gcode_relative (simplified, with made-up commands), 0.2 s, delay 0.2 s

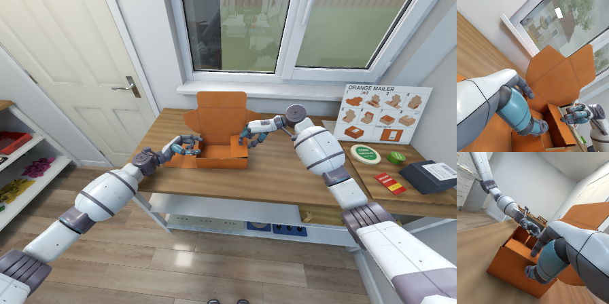R 700 -83 93, 1 46 -89, 1 89 46, 14, tips 22 32 152, 24 78 153, 9 54 84. L 698 149 81, -1 -100 -9, -100 1 0, 44, tips 31 -12 154, 26 -98 155, 8 -54 91. Base. Head 0 48. Camera 169 -2 621, 67 0 -74, 0 -100 0

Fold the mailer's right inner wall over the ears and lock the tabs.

T1 G91 G1 X-0.3 Y0.2 Z-0.5 A-0.4 B-0.1 C0.0 S4.5
T1 M100 (index) 0.0 -1.5 0.3
T2 G91 G1 X0.0 Y0.0 Z0.0 A0.0 B0.0 C0.0 S49.5
